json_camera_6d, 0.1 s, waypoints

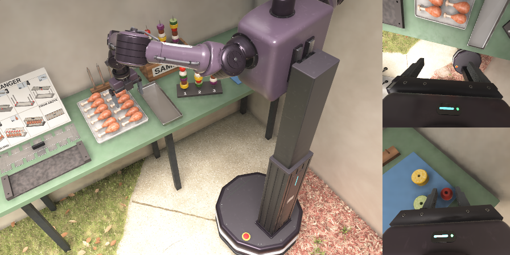R 553 -442 1925, 14 -8 99, 99 6 -14, 45. L -265 -127 1389, 7 65 76, 77 -51 37, 110. Base. Camera 1245, -7 -65 -76
{"right": {"position": [0.553, -0.442, 1.925], "rotation": [0.047, -0.995, -0.085, 0.989, 0.059, -0.138], "gripper": 0.045}, "left": {"position": [-0.265, -0.127, 1.389], "rotation": [-0.628, -0.561, 0.539, 0.775, -0.512, 0.370], "gripper": 0.110}, "base": [0.000, 0.000, 0.000]}

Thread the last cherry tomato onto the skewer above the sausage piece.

{"right": {"position": [0.554, -0.436, 1.932], "rotation": [0.043, -0.996, -0.083, 0.990, 0.054, -0.131], "gripper": 0.045}, "left": {"position": [-0.265, -0.127, 1.389], "rotation": [-0.628, -0.561, 0.539, 0.775, -0.513, 0.370], "gripper": 0.110}, "base": [0.000, 0.000, -0.001]}
